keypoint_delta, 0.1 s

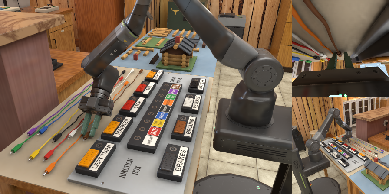R -196 515 723, -22 64 -73, 96 0 -29, 21. Base. Camera 532, 0 46 89, 100 0 0

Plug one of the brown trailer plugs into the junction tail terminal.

R500503500501501500501501500 B500500500
